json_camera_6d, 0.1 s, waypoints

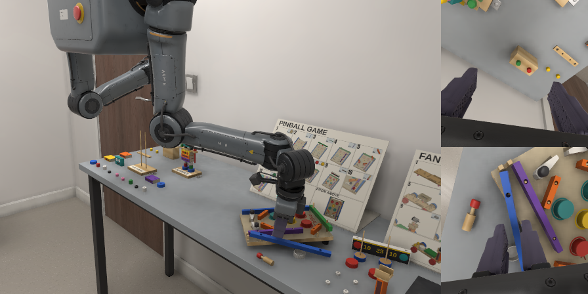R 155 217 927, -10 84 54, 25 -50 83, 21. L -234 -165 1544, 7 88 47, -94 -9 32, 94. Base. Camera 536, 3 -96 -28
{"right": {"position": [0.155, 0.217, 0.927], "rotation": [-0.962, -0.217, 0.163, 0.253, -0.502, 0.827], "gripper": 0.021}, "left": {"position": [-0.234, -0.165, 1.544], "rotation": [-0.322, 0.464, -0.825, -0.944, -0.089, 0.318], "gripper": 0.094}, "base": [0.000, 0.000, 0.000]}

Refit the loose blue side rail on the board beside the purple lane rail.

{"right": {"position": [0.157, 0.241, 0.941], "rotation": [-0.964, -0.215, 0.154, 0.244, -0.500, 0.831], "gripper": 0.021}, "left": {"position": [-0.234, -0.165, 1.543], "rotation": [-0.333, 0.459, -0.824, -0.940, -0.095, 0.328], "gripper": 0.094}, "base": [0.000, 0.000, 0.000]}
